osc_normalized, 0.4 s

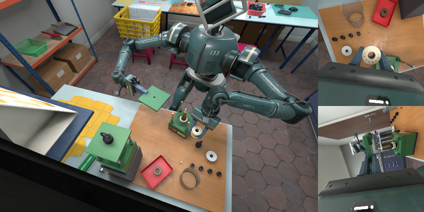R 478 -121 248, -4 100 -1, 0 -1 -100, 9. L 492 196 203, 41 -3 -91, -9 -100 0, 43. Base. Camera 823 243 816, -46 -37 -81, -61 79 -1

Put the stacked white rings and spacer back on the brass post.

[0.000, 0.000, 0.000, 0.000, 0.000, 0.000, 1.00, -0.309, -0.431, 0.248, 0.007, 0.000, -0.265, 0.41, 0.000, 0.000, 0.000]
